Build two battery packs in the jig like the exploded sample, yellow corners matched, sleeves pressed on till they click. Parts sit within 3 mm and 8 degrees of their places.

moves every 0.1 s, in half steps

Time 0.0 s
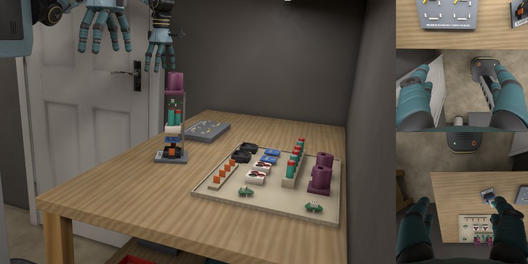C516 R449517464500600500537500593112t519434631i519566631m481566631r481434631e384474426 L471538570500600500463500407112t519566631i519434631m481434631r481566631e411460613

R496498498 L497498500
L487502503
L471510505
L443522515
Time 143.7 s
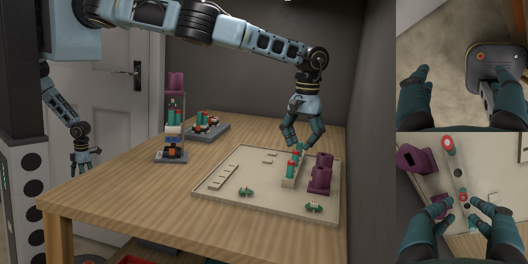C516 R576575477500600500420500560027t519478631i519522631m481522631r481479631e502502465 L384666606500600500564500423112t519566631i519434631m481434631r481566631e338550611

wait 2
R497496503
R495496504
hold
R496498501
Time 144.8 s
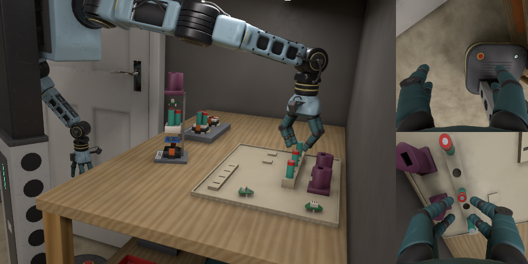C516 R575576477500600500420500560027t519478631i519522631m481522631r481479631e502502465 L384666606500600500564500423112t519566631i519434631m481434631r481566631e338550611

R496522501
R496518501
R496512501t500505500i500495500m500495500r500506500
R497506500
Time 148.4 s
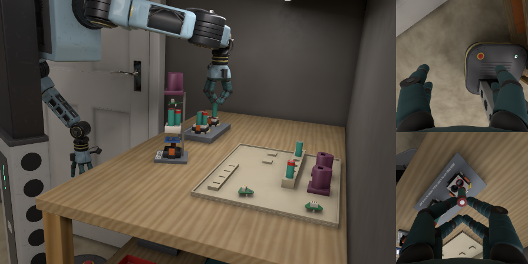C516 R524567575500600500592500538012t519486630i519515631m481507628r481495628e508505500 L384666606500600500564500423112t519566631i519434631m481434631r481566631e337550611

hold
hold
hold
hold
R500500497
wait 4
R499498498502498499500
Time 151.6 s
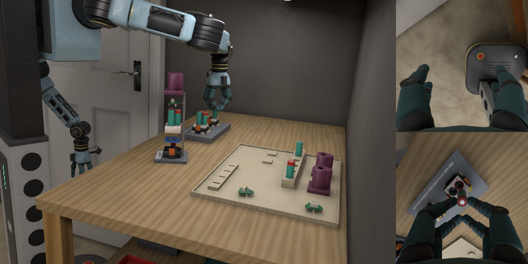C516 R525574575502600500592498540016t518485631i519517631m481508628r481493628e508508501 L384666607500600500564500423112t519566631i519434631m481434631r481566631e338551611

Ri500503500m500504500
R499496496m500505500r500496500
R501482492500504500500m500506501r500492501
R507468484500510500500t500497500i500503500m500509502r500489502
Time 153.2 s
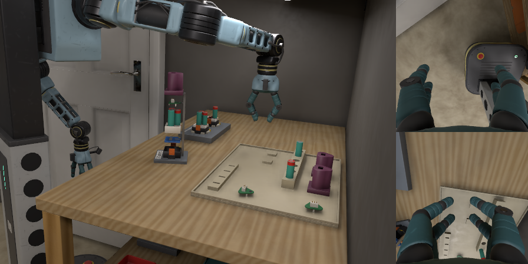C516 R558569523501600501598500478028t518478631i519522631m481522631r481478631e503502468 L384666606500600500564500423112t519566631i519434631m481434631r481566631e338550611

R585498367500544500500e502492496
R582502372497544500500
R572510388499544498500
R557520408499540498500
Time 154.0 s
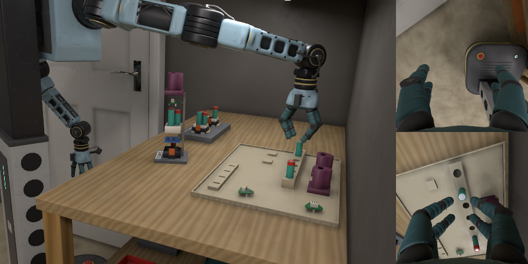C516 R578574491500600501580501441028t518478631i519522631m481522631r481478631e505504473 L385666606500600500564500423112t519566631i519434631m481434631r481566631e338550611

hold
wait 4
R497498503
hold
hold
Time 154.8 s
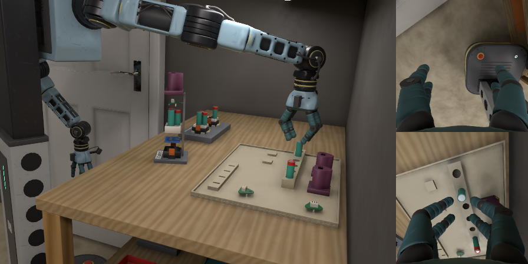C516 R578575491500600500580500440028t518478631i519522631m481522631r481478631e505504473 L384666606500600500564500423112t519566631i519434631m481434631r481566631e338550611

R496504501
R496512501
R494518499
R497520500
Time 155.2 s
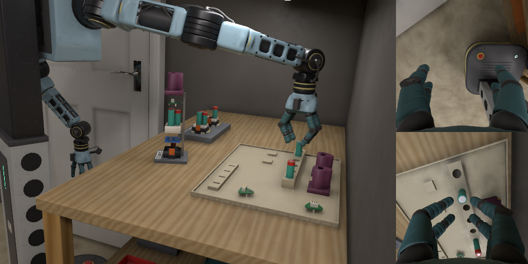C516 R578577491500600500580500440028t518478631i519522631m481522631r481478631e505505474 L384666606500600500564500423112t519566631i519434631m481434631r481566631e338550611

R497518500498500501500
R497514500t500506500i500495500m500496500r500504500
Rt500510500
R497504500t500505500m500496500r500504500
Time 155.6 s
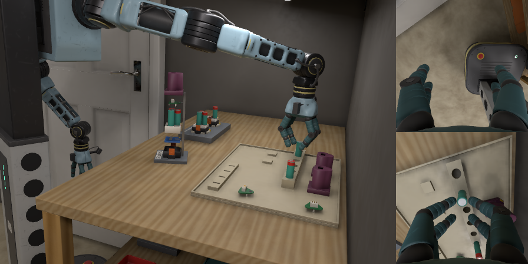C516 R578580491499600500580500440017t518484631i519518631m481519631r481481631e505506475 L385666606500600500564500423112t519566631i519434631m481434631r481566631e338550611

Rt500505500i500495500m500496500r500504500
Rt501500500i500495500m500496500r500504500
Ri500501500m500496500r500504500
R497494500t500502499i500497499m500498499r500501499
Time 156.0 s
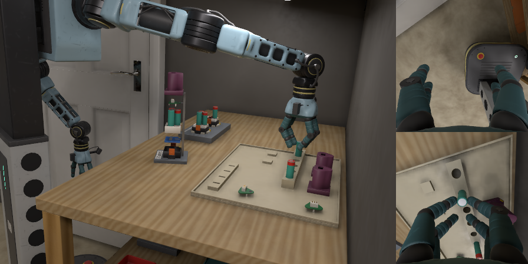C516 R578580491499600500580500440016t519485631i519517631m481515631r481486631e505506476 L384666606500600500564500423112t519566631i519434631m481434631r481566631e338550611

R497480500t500507498i500491497m500493498r500506498
R496460501500498500500t499511496i500485494m500488495r500512495
R492428506500486500500t500511495i500483493m500487494r500513494
R484406515500472500500t500511496i500482493r500511496
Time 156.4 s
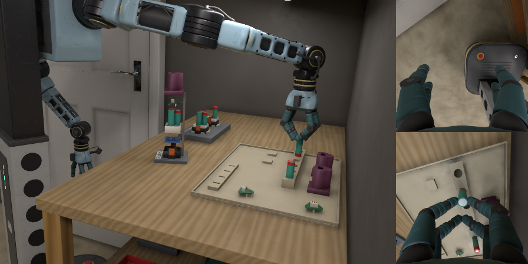C516 R578573492499600500582500443012t519487630i519516631m481506627r481494627e505504473 L385666606500600500564500423112t519566631i519434631m481434631r481566631e338550611

R469400541502454499500m500494497r500507497
R448410570500440500500
R430436598500432500500
R418460618500428500500e494486487
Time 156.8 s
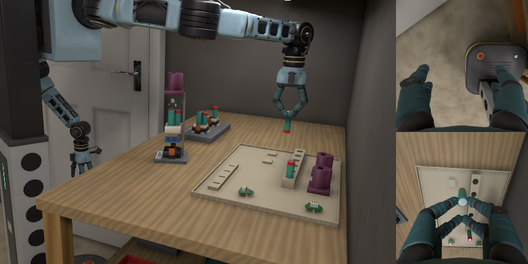C516 R570559503500600500596499473012t519487631i519516631m481506627r481494627e503499467 L384666606500600500564500423112t519566631i519434631m481434631r481566631e338550611

R408480628500428500500e501494502
R406490632501428502500e508496517
R405498633500428503500
R405500633500428503500
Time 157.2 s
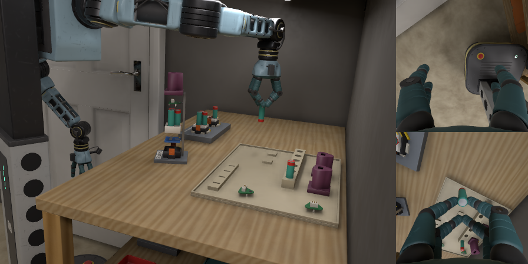C516 R556558525501600499599499514012t519487631i519516631m481506627r481494627e504498468 L384666606500600500564500423112t519566631i519434631m481434631r481566631e338550611

R405500633501428502500
R403498635501428502500
R405498633501428502500
R406498632501428502500e518508583
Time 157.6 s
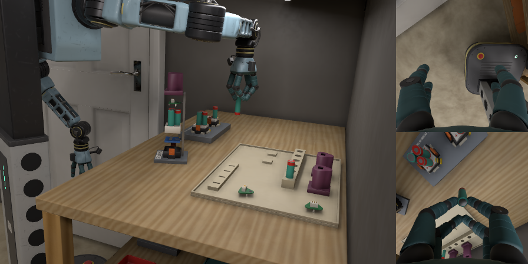C516 R541558548501600499585500553012t519487631i519516631m481506627r481494627e507500477 L384666606500600500564500423112t519566631i519434631m481434631r481566631e338550611

R408498631501428502500e515504588
R408498628501428502500e511502596
R415502617501428502500
R427508600501430502500
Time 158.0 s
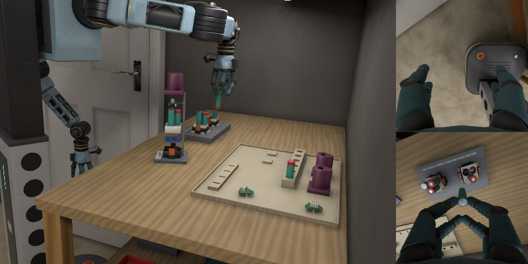C516 R527558569500600499556501583012t519487631i519516631m481506627r481494627e509501493 L384666607500600500564500423112t519566631i519434631m481434631r481566631e338550611

R447526571502444499500
R467544542502462499500
R484550518
R494544505501492502500
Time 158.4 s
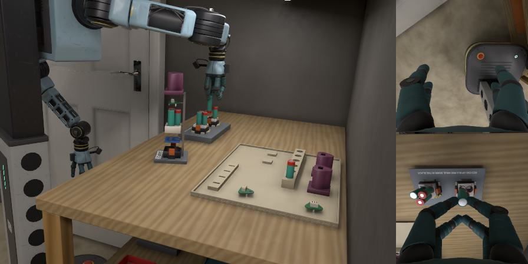C516 R521565577500600499537500593012t519487631i519516631m481506627r481494627e509504501 L384666607500600500564500423112t519566631i519434631m481434631r481566631e338550611

R497528500
hold
hold
hold
hold
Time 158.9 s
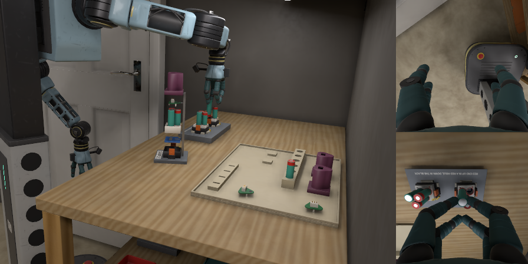C516 R521568577500600500537500593012t519487631i519516631m481506627r481494627e508506502 L384666607500600500564500423112t519566631i519434631m481434631r481566631e338550611

hold
Ri501482492
R502500496i501482492
Ri501482492
Ri501482493
Ri501482493
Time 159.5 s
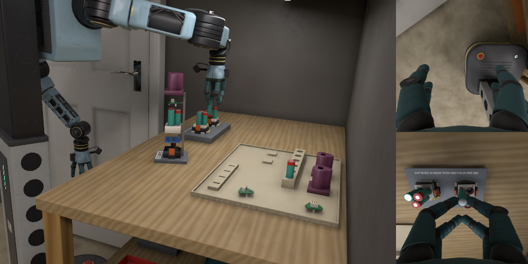C516 R522568576500600500537500593012t519487631i519516631m481506627r481494627e508506501 L384666607500600500564500423112t519566631i519434631m481434631r481566631e338550611

R497498497i501482493
Ri501482493
Ri501482492
R499498498502500499500i502482492
R502498499502498496500i502482492
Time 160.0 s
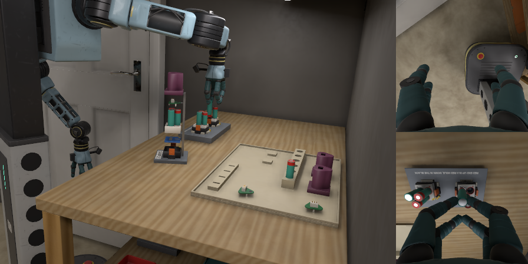C516 R522568576500600500537500593012t519487631i519515631m481506627r481494627e508506501 L384666607500600500564500423112t519566631i519434631m481434631r481566631e338550611

R502500499i502482493
R499502498i502482493
R499506498i502482493
R499508498i502482492
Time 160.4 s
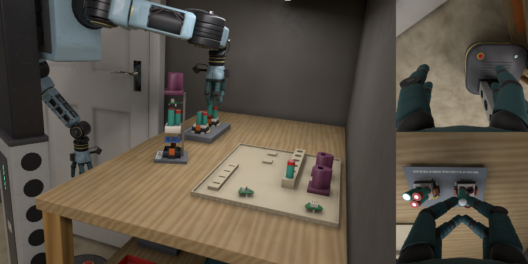C516 R522568576501600500536499593012t519487631i519515631m481506627r481494627e508506501 L384666607500600500564500423112t519566631i519434631m481434631r481566631e338550611

R499510498i502482492
R497512500i502482492
R497512500i502482492
R499512498i502482492
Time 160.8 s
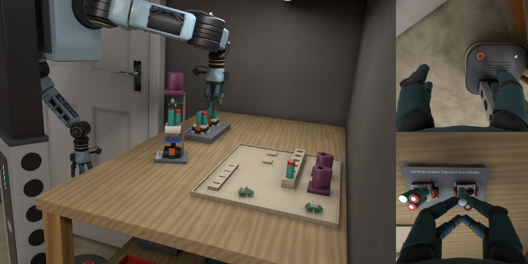C516 R522570576501600500536499593012t519487631i519515631m481506627r481494627e508507501 L384666607500600500564500423112t519566631i519434631m481434631r481566631e338550611

R499510498502500499500i502482492
R499510498i502482492
R499510498i502482492
R499512498i502482492
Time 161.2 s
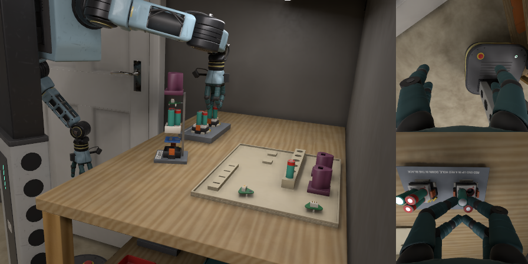C516 R522572576502600501536498593012t519487631i519515631m481506627r481494627e508507501 L384666606500600500564500423112t519566631i519434631m481434631r481566631e338550611

Ri502482492
Ri502482492
Ri502482492
R497500497i502482492
Ri502482492
Ri502482492
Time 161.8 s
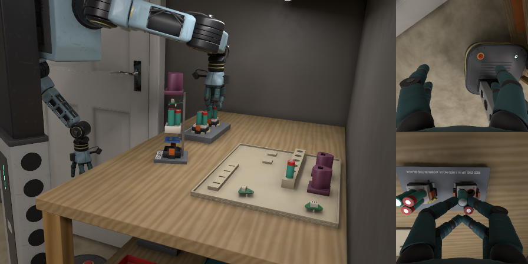C516 R522573576502600501536498593012t519487631i519515631m481506627r481494627e508508501 L384666607500600500564500423112t519566631i519434631m481434631r481566631e338550611

Rt500508497i502486494m500495498r500504498
R499500498t500503499i501495498m500498499r500502499
Rt500499500i500501500m500501500r500499500
Rt500497500i500503500m500503500r500497500
R499500498t500495500i500505500m500505500r500495500
hold
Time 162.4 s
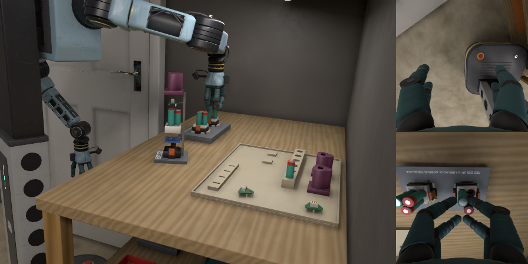C516 R522574576502600501536498593021t519483631i519520631m481510627r481490628e508508501 L384666607500600500564500423112t519566631i519434631m481434631r481566631e338550611

R499496498t500497500i500501500m500505501r500495501
R502482493t500498500m500506502r500494502
R506466482t500497500i500501500m500509503r500491503
R518462449r500492503e508474455
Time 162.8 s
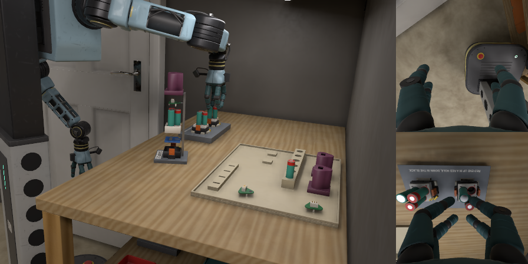C516 R523571575502600501536498593025t519479631i519521631m481517630r481483630e508507500 L384666607500600500564500423112t519566631i519434631m481434631r481566631e338550611

R531466414t500498500m500506502r500494502
R546478378r500496501
R553490355
R558496345498502501500
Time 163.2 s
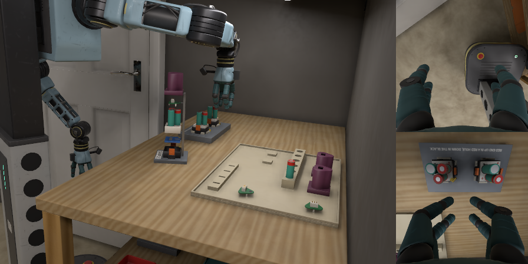C516 R530567555502600502536498593027t519478631i519522631m481521631r481479631e508503484 L384666606500600500564500423112t519566631i519434631m481434631r481566631e338550611

R558500343m500501500
R558498343
R560498341
R558498340498500501500
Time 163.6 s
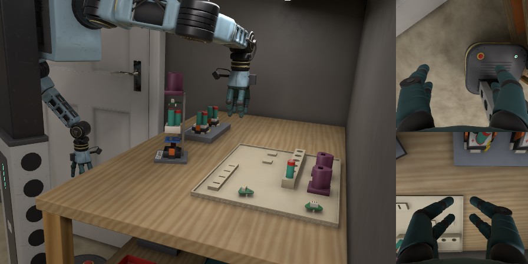C516 R538567532502600501536498593027t519478631i519522631m481522631r481478631e502500465 L384666606500600500564500423112t519566631i519434631m481434631r481566631e338550611

R558498340
R560500341
R560498341
R558500343497502500500
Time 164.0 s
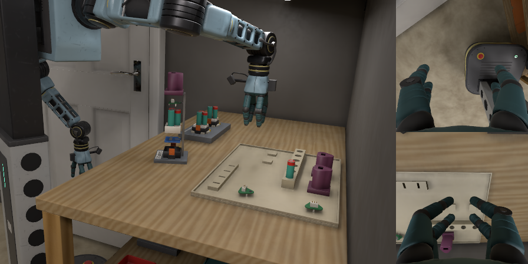C516 R550567502501600501536498593027t519478631i519522631m481522631r481478631e494497452 L384666606500600500564500423112t519566631i519434631m481434631r481566631e338551611

R558498343
R558498343
R558498343
R558498343
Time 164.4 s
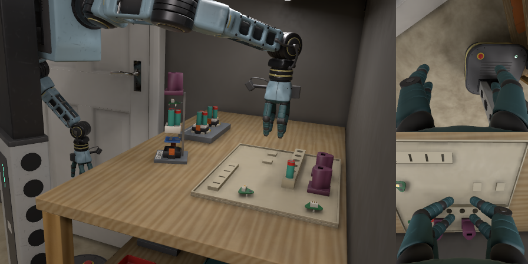C516 R559568476500600501537499593027t519478631i519522631m481522631r481478631e490494448 L384666606500600500564500423112t519566631i519434631m481434631r481566631e338551611

R555502348
R549514366
R539528392497500500500
R524536432
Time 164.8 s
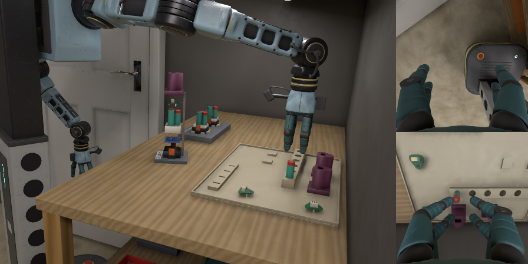C516 R567570454500600501537499593027t519478631i519522631m481522631r481478631e492496450 L384666606500600500564500423112t519566631i519434631m481434631r481566631e338551611

R512538464
R504526489
hold
hold
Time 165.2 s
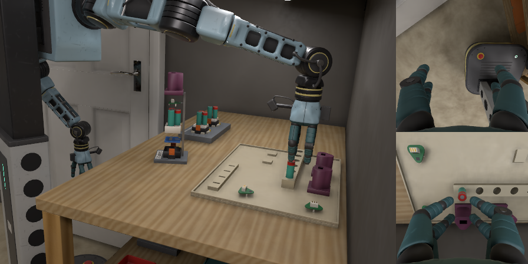C516 R568575451500600500537500593027t519478631i519522631m481522631r481478631e494499453 L385666606500600500564500423112t519566631i519434631m481434631r481566631e338551611

R497500500
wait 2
R497506503500502500500
R497512503
R497518503
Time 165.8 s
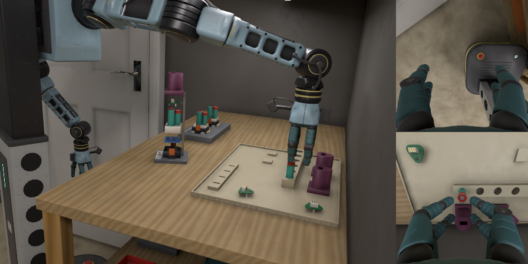C516 R568576451500600500538500593027t519478631i519522631m481522631r481478631e495499453 L384666606500600500564500423112t519566631i519434631m481434631r481566631e338551611

R498522501
R498518501
R497514500t500505500i500494500m500495500r500505500
hold
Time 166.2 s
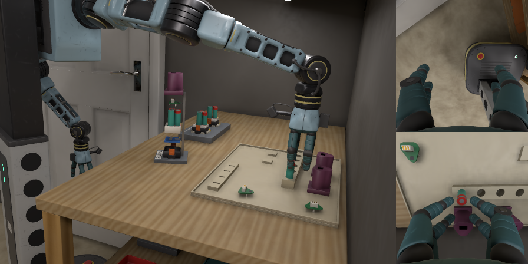C516 R568579451500600500538500593027t519478631i519522631m481522631r481478631e495501454 L385666606500600500564500423112t519566631i519434631m481434631r481566631e338551611

R497504500t500505500i500494500m500495500r500505500
Rt500505500i500494500m500495500r500505500
Rt500505500m500495500r500505500
Rt500502499i500495498m500496499r500504499
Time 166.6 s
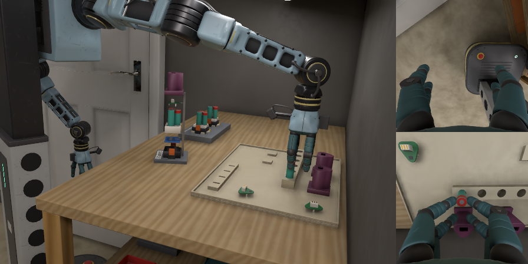C516 R568580451500600500538500593015t519484631i519516632m481515631r481485631e495501455 L384666606500600500564500423112t519566631i519434631m481434631r481566631e338551611

R497496500t500506497i500489495m500492496r500509496
R497480500t500509496i500483492m500487494r500513494
R496456501500502500500t500510496
R495418507500508500500t500511496i500483493m500491496r500509496
